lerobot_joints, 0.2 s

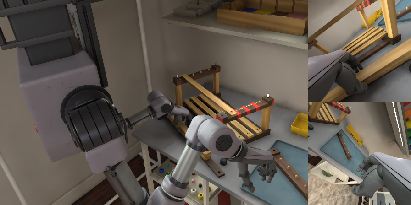R joints 6 8 138 -4 -104 -18, 421 -341 273, 7 -37 -93, 98 18 0, 42, tips 15 18 124, 23 75 126, 5 75 126, -11 40 66, -27 38 59. L joints 0 -3 101 1 -62 0, 495 243 47, 5 -7 -100, -100 0 -5, 39, tips 15 -20 124, 23 -73 126, 5 -73 125, -13 -73 122, -33 -69 110. Torso joints 689. Base. Camera -13 -759 924, 29 79 -54, 91 -41 -11
{"right_j1.pos": 6.4, "right_j2.pos": 7.9, "right_j3.pos": 138.3, "right_j4.pos": -4.2, "right_j5.pos": -103.8, "right_j6.pos": -18.3, "right_grip.pos": 44, "right_thumb_x.pos": 14.6, "right_thumb_y.pos": 18.2, "right_thumb_z.pos": 124.4, "right_index_x.pos": 23.0, "right_index_y.pos": 75.2, "right_index_z.pos": 125.7, "right_middle_x.pos": 5.0, "right_middle_y.pos": 75.3, "right_middle_z.pos": 125.8, "right_ring_x.pos": -11.3, "right_ring_y.pos": 40.0, "right_ring_z.pos": 66.0, "right_little_x.pos": -27.0, "right_little_y.pos": 37.6, "right_little_z.pos": 59.2, "left_j1.pos": 0.4, "left_j2.pos": -2.6, "left_j3.pos": 101.2, "left_j4.pos": 1.2, "left_j5.pos": -61.7, "left_j6.pos": 0.1, "left_grip.pos": 40, "left_thumb_x.pos": 14.9, "left_thumb_y.pos": -19.6, "left_thumb_z.pos": 124.5, "left_index_x.pos": 22.8, "left_index_y.pos": -73.4, "left_index_z.pos": 125.9, "left_middle_x.pos": 5.0, "left_middle_y.pos": -73.3, "left_middle_z.pos": 125.3, "left_ring_x.pos": -13.1, "left_ring_y.pos": -73.2, "left_ring_z.pos": 122.1, "left_little_x.pos": -32.7, "left_little_y.pos": -69.2, "left_little_z.pos": 109.7, "t1.pos": 688.5, "forward.pos": 0.0, "left.pos": 0.0, "turn_left.pos": 0.0}

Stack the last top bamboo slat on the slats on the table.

{"right_j1.pos": 6.4, "right_j2.pos": 7.9, "right_j3.pos": 138.3, "right_j4.pos": -4.2, "right_j5.pos": -103.8, "right_j6.pos": -18.3, "right_grip.pos": 44, "right_thumb_x.pos": 14.6, "right_thumb_y.pos": 18.2, "right_thumb_z.pos": 124.4, "right_index_x.pos": 23.5, "right_index_y.pos": 75.2, "right_index_z.pos": 125.7, "right_middle_x.pos": 5.0, "right_middle_y.pos": 75.3, "right_middle_z.pos": 125.7, "right_ring_x.pos": -11.4, "right_ring_y.pos": 40.4, "right_ring_z.pos": 66.2, "right_little_x.pos": -27.4, "right_little_y.pos": 37.9, "right_little_z.pos": 59.5, "left_j1.pos": 0.4, "left_j2.pos": -2.6, "left_j3.pos": 101.5, "left_j4.pos": 1.1, "left_j5.pos": -62.0, "left_j6.pos": 0.1, "left_grip.pos": 41, "left_thumb_x.pos": 14.9, "left_thumb_y.pos": -20.0, "left_thumb_z.pos": 124.5, "left_index_x.pos": 23.3, "left_index_y.pos": -74.1, "left_index_z.pos": 125.9, "left_middle_x.pos": 5.0, "left_middle_y.pos": -73.9, "left_middle_z.pos": 125.3, "left_ring_x.pos": -13.6, "left_ring_y.pos": -73.7, "left_ring_z.pos": 122.1, "left_little_x.pos": -33.8, "left_little_y.pos": -73.8, "left_little_z.pos": 109.7, "t1.pos": 688.5, "forward.pos": -0.2, "left.pos": 0.1, "turn_left.pos": 0.0}
